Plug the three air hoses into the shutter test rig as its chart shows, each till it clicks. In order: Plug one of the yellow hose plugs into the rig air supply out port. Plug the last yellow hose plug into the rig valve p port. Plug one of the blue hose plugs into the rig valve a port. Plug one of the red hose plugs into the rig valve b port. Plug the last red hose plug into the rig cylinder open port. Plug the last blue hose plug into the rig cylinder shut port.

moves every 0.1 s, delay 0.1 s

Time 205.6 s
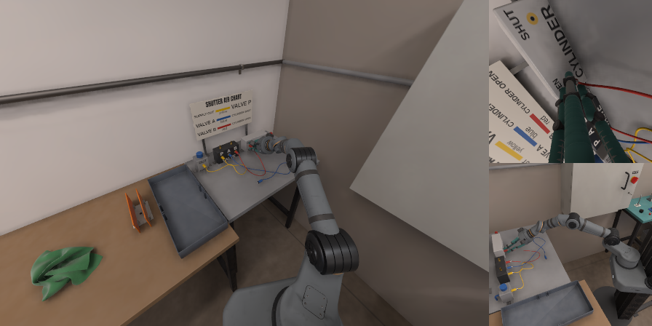C540 R514648476455550574551582475028e552591366 E490540

hold
R502495497500500500515
R505488491
R510482480499497500500
R515480467498492501500
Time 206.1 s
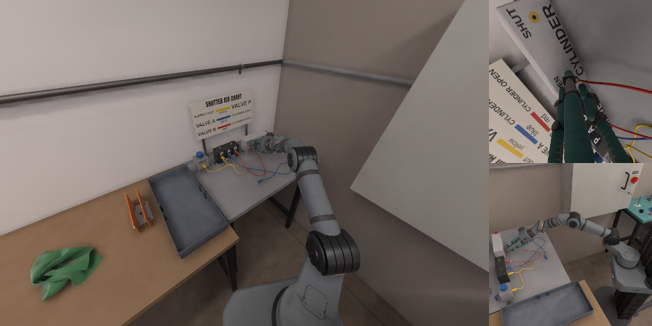C540 R515645473455551574551582475038e555586362 E490540

R518484459496486502500
R518491457495481502500
R516499458494479502500
R516504459493478502500
R516504458493477503500
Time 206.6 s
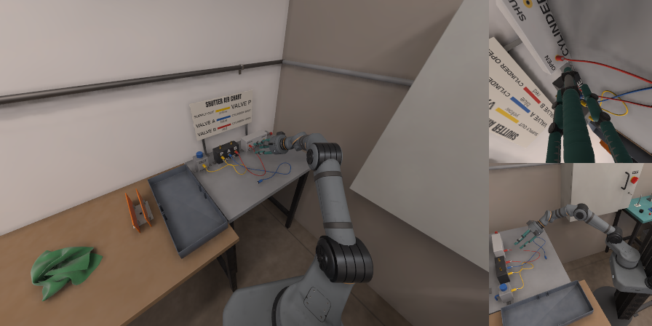C540 R524639452436554554555582484043e570581356 E490540

R517505458493477503500
R516506458494478502500
R516506457494478502500
R515506457493477503500
R515506458493477503500
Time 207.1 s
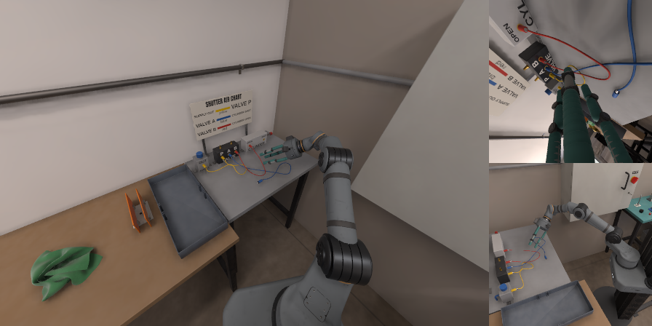C540 R533642428418555516555583499043e580590360 E490540

R513507458494480502500
R510508458495485502500
R505507465497490501500
R500507478
R496506490
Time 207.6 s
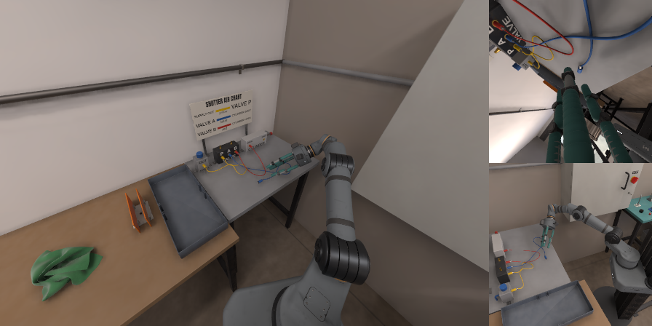C540 R538645410416553494553585506043e584593360 E490540

R496504496499499500500
hold
hold
hold
R492503500499499500500
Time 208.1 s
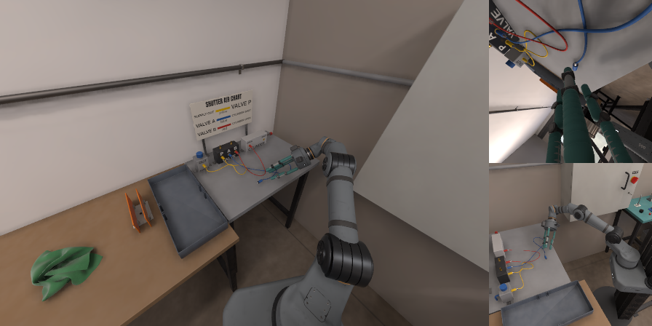C540 R537647409416553493553585505043e584593359 E490540

R483507499499497500500
R476512498500496500500
R475515497500496500500
R481516497
R488516499
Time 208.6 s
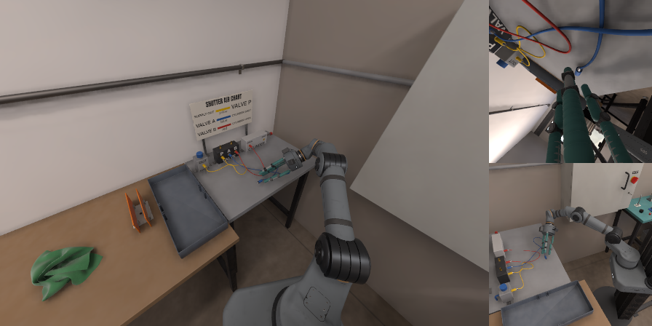C540 R526653408416553487552585508043e577595362 E490540

R495512499
R498508500500500500492
R500504500
R501503500500500499485
R501504500
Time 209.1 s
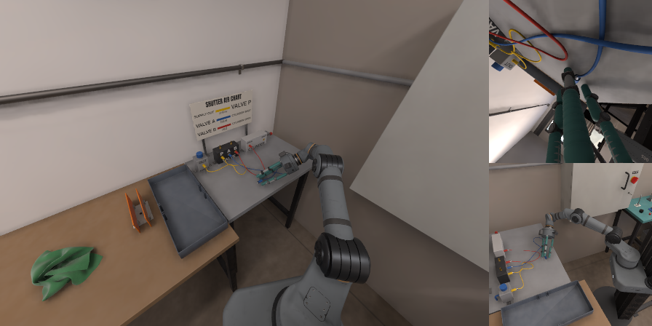C540 R524656408416553487552585508043e577597363 E490540

R501505500500500499460
R501506500500500500460
R501506500500500500461
hold
hold
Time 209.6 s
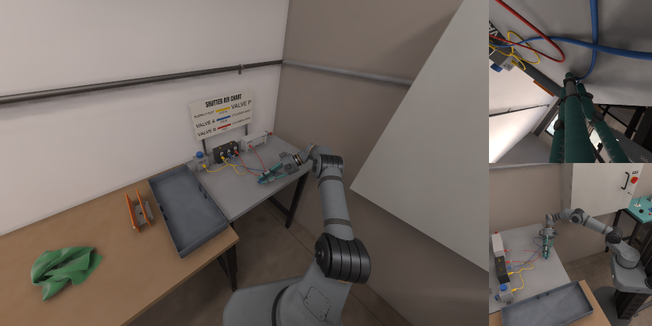C540 R525658407416553487552585508018e577597363 E490540

hold
hold
hold
hold
hold
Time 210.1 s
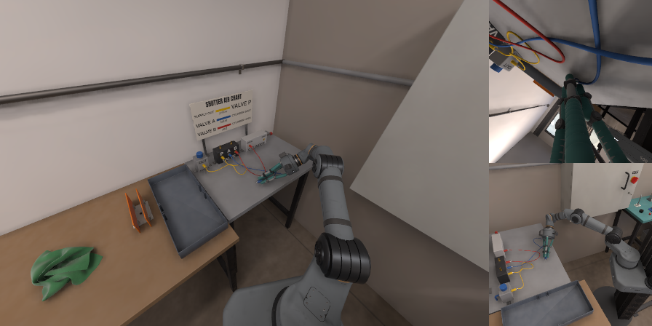C540 R525658408416553488552585508016e577597363 E490540

hold
hold
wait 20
R499492500500501500500
R499485500500503500500
R497481498500509500500
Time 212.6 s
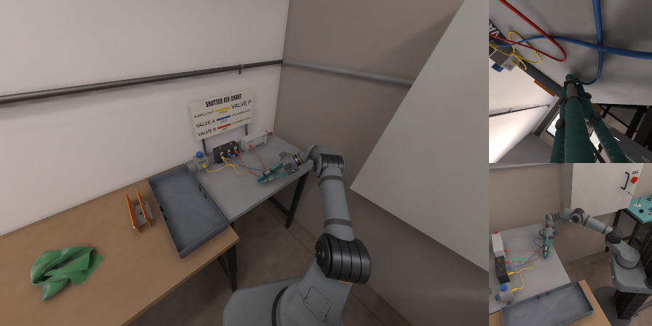C540 R524654407416553491553585506015e577594362 E490540

R494484496500515500500
R493493494500518500500e503466469
R493504493500517500500e502479472
R495512495499512500500
R498516498499507499500
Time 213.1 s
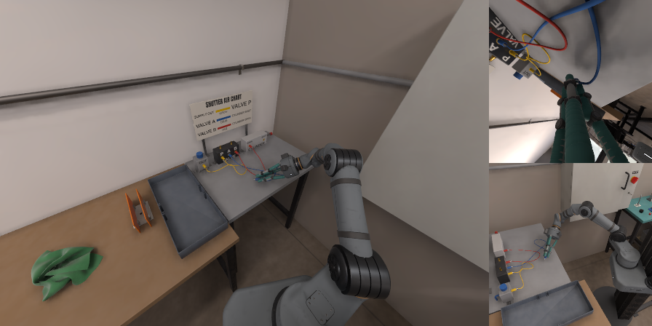C539 R521653405416553512552585492015e578581349 E490540

R500514500
R500509500500501500512
R500504499
hold
hold
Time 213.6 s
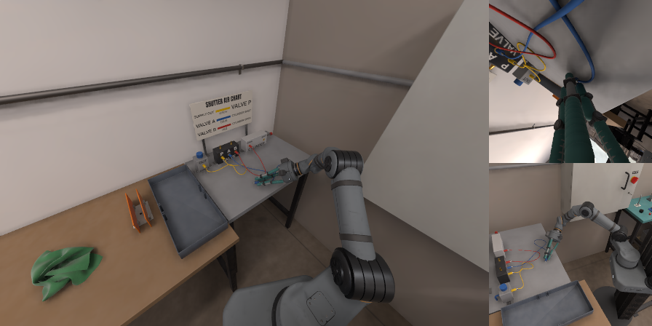C540 R521657405416553515552585491027e578582348 E490540

hold
hold
R500500501500495500500
R499500500500490500500
R499500500500486501500
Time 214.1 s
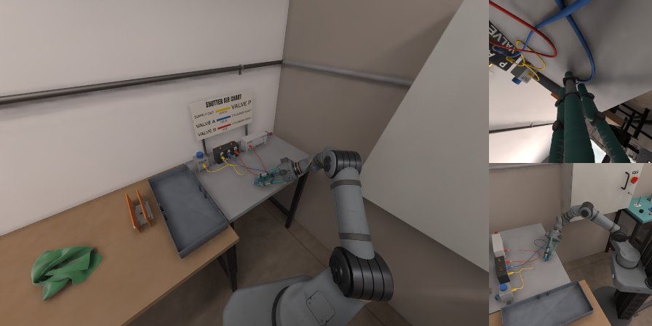C540 R521657405416553509553585494027e578584351 E490540

R499500499500484502500
R499501500500487502500
R499502501500491501472
R499502500
R499503500
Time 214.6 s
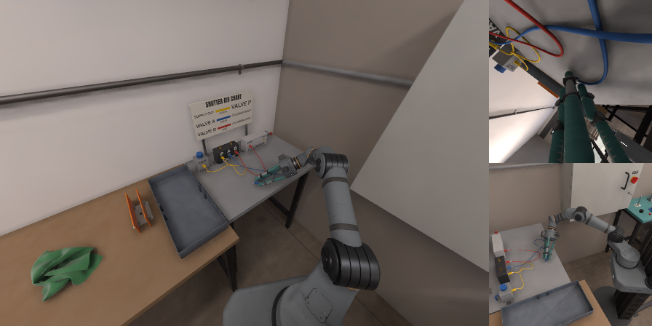C540 R521658405415551492551586505022e577593359 E490540

R499502499500500500500
hold
hold
hold
hold
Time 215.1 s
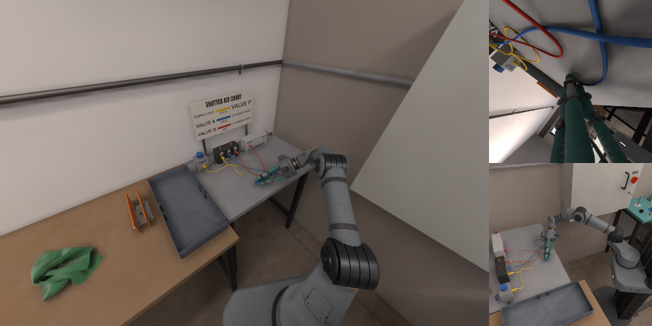C540 R521658405415551492551586505016e577593359 E490540

hold
hold
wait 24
R500491501
R501480504501500500500
R506470518504504498500
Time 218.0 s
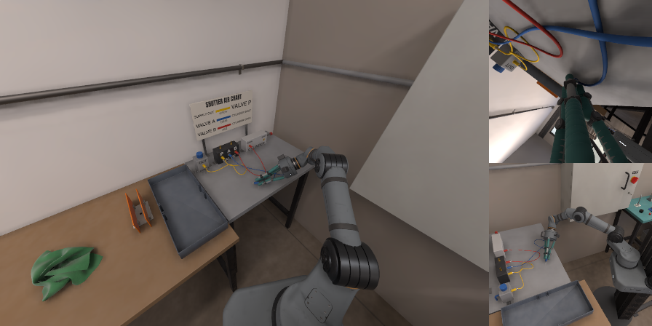C540 R521656405415551492551586505016e577591358 E490540

R511467532508509496500
R515475540512513495500
R516486543515515494500
R517493544516517494500
R517495545517518493500
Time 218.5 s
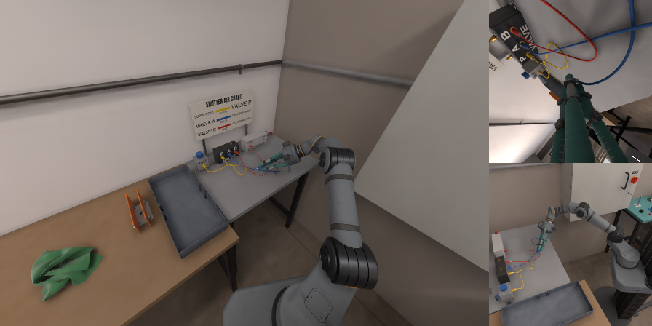C540 R528643423420558518560580510016e578582354 E490540

R517496544517518493500
R517496544516517493500e497495489
R518497545516517493500e496500491
R518497545516518492500e493503494
R517498545517518492500
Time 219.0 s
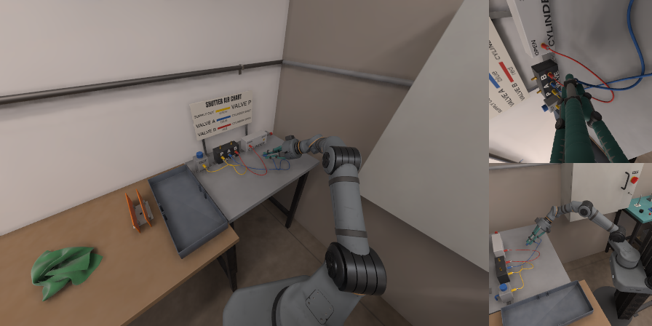C540 R537641447439555557572568512016e576581350 E490540

R516498545517518493500
R516499546516518493500
R515501546516517493500
R510506548516516493500
R505513548514515494500
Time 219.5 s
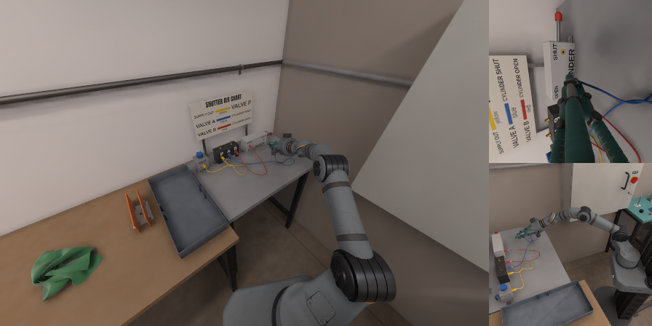C540 R545640472467540585583555506016e569596354 E490540

R496519540510511496500
R491522530506507497500
R491517518
R494512510
R497506504
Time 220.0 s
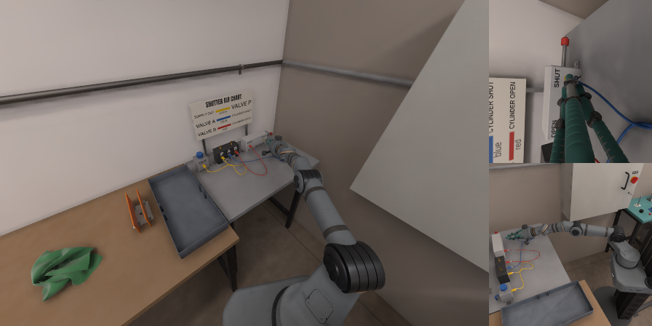C540 R542648489481531593586550501016e561616362 E490540

R499502501
hold
hold
hold
hold
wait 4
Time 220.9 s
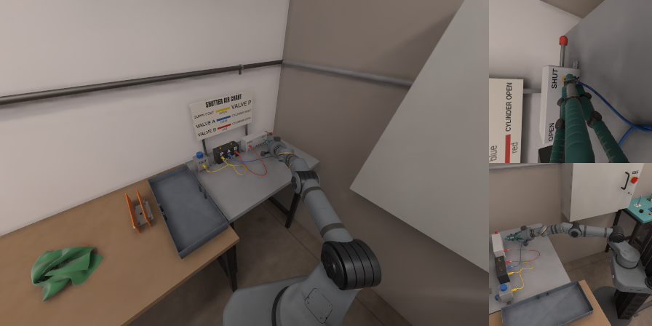C540 R542649489481531593587550501016e561616363 E490540

hold
R497500504
R495500507
R494501507
R496500505
R496499504
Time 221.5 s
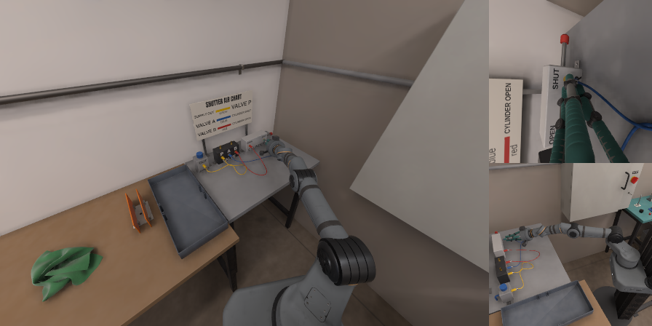C540 R540649492481531593587550501016e559616365 E490540

R495500504
R492501504
R489501504
R485501505
R481501506
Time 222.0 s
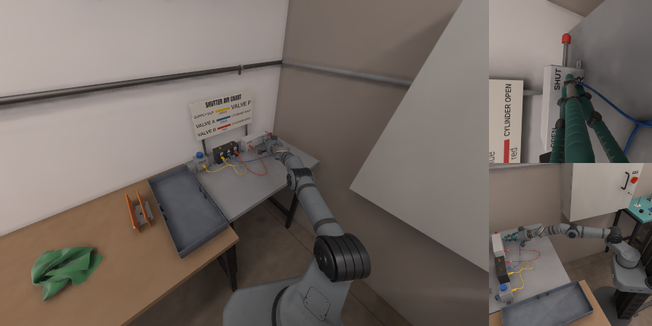C539 R538649494483531594587550499016e556616367 E490540

R479501506
R476501506501497501500
R477501505
hold
hold
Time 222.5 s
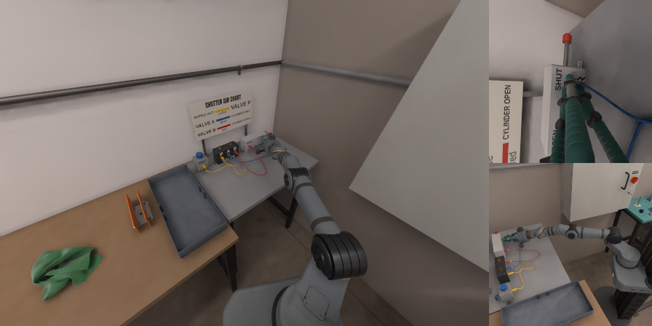C539 R536649495485531594587549498016e553617368 E490540

R479500504
R486501503
R494501502
R499501501
R503501500
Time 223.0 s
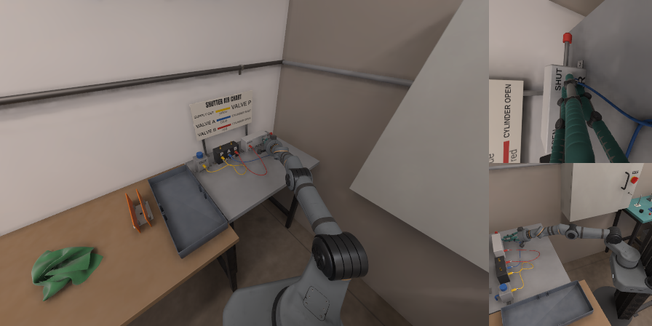C540 R538649494482530594587550501016e556617368 E490540

hold
R502501499
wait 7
R503501499
R502502499
R497502500
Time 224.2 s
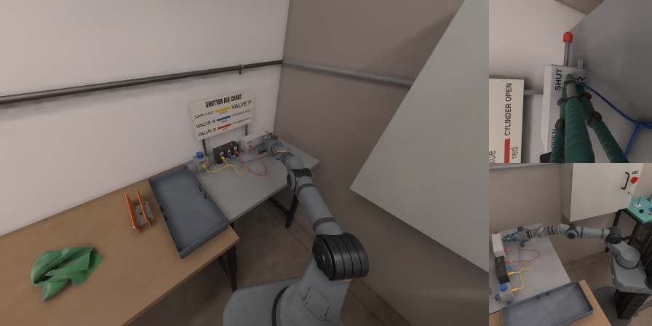C540 R538649494480530593586550502016e557618367 E490540

R490502502
R484502504
R479502505
R478502505
R480502504
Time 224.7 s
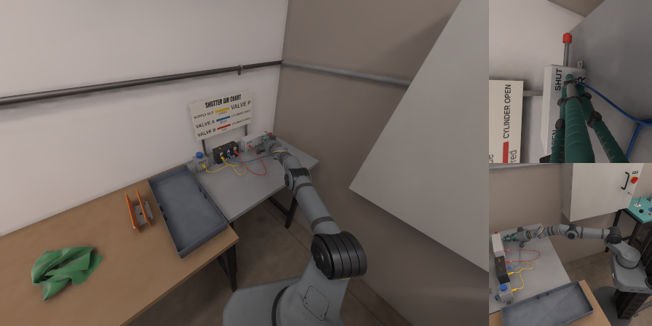C539 R536649495484531594587549498016e554618369 E490540

R490501500
R498500497
R494499497
R487499499
R480498502
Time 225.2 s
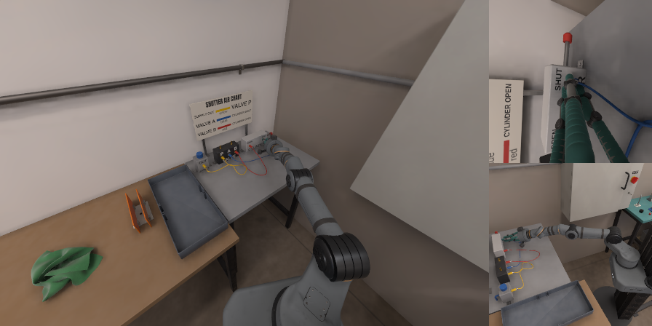C540 R538649494483530594587550500016e556618367 E490540

R475498503
R475498504
hold
R477499504
R479500504
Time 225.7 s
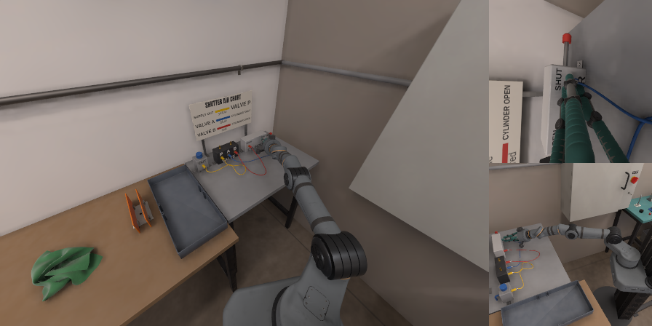C539 R536649495485531594587549497016e553617368 E490540

R486500504
R494501503
R499501501
R502501500
R502501500
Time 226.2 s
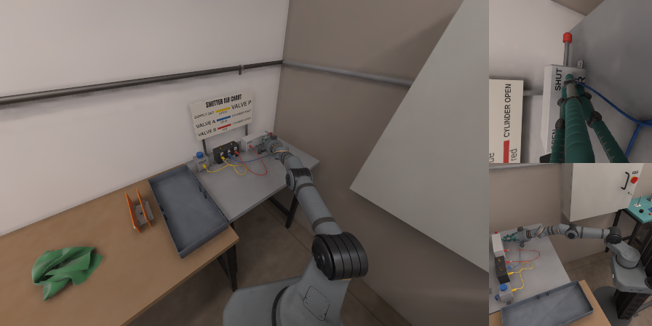C540 R538649494481530593586550501016e557618367 E490540

hold
hold
hold
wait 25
R503500500500501500512
hold
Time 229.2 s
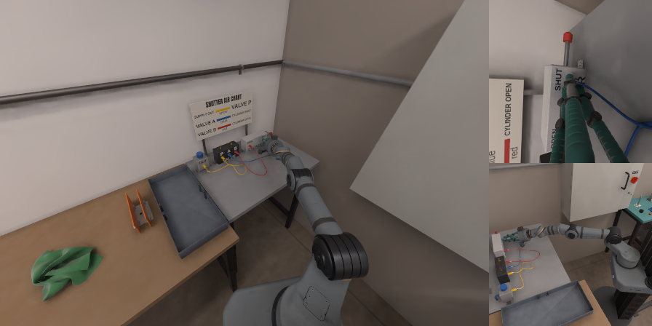C540 R538649494480530593586550502016e557618367 E490540

hold
hold
R499499499
R499494493
R499486484
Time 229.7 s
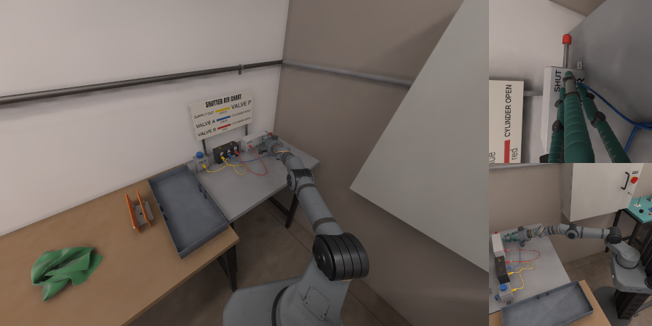C540 R539649494481530594586550501028e558617366 E490540

R500475472
R502470462
R504468454499499499500
R506469450
R508473452499499500540
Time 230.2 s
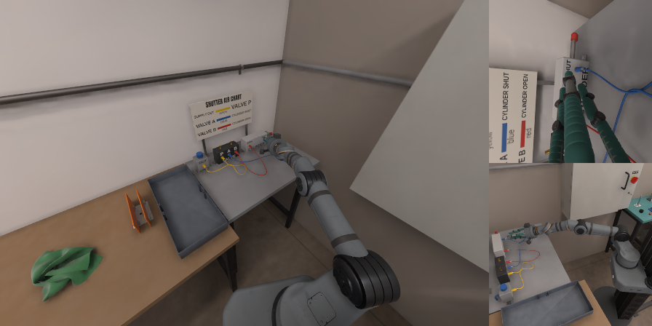C540 R540635475482530594587550501028e563603346 E490540

R507480459500499500540
R505486471500499500540
R503492482499499500537
R502496490
hold
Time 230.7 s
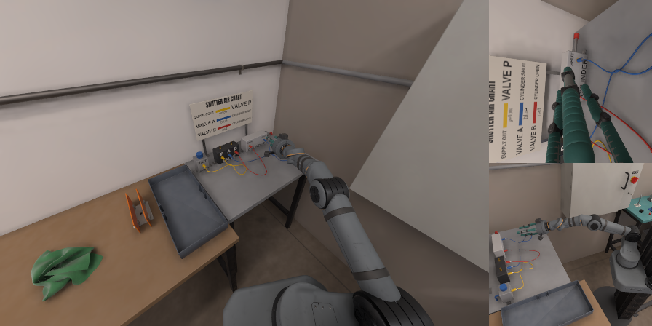C540 R543626458481530594587549502053e566595332 E490540

hold
hold
hold
hold
hold
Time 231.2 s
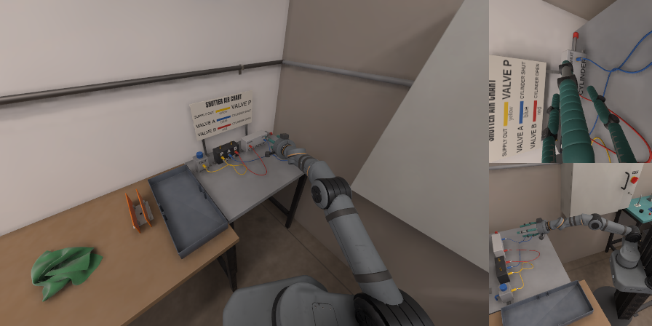C540 R543626458481530593587549502070e566595331 E490540

hold
hold
hold
hold
hold
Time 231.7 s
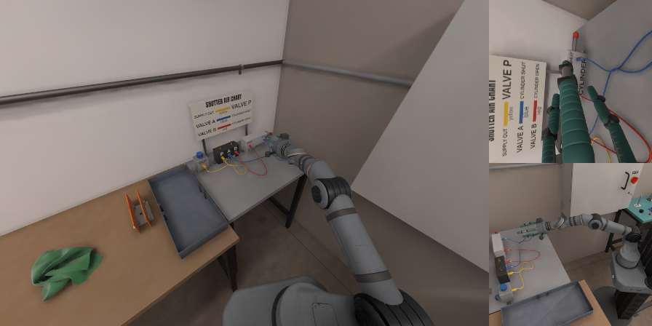C540 R543626458481530593587549502070e566595331 E490540

done
